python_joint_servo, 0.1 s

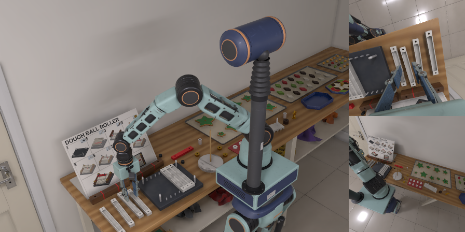R joints -66 44 -13 92 13 46 48, 329 454 98, 0 0 -100, 1 100 0, 36. Torso joints 448. Base. Camera -760 989 1210, 69 -51 -52, -62 -78 -6
arm.servo_j([-1.154, 0.769, -0.232, 1.602, 0.221, 0.794, 0.843])
arm.gripper.move(0.036)
torso.move(0.448)
base.move(0.000, 0.000, 0.000)

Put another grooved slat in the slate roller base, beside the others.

arm.servo_j([-1.198, 0.889, -0.242, 1.385, 0.243, 0.886, 0.898])
